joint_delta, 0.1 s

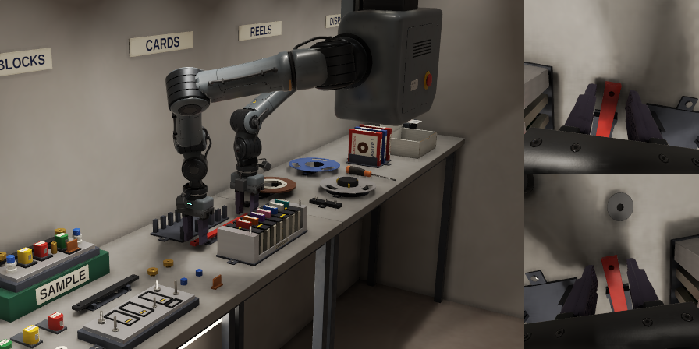R joints 78 10 -118 79 -58 -7 71, 454 -53 883, 1 0 -100, -100 1 -1, 40. L joints 80 34 -120 90 -54 -9 56, 453 219 883, 0 0 -100, 100 0 0, 40. Torso joints 564. Base. Camera -680 1759 1626, 49 -82 -28, -86 -52 1

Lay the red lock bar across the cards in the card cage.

R493497498491505498495500 L493497499492506498495500 B500500500
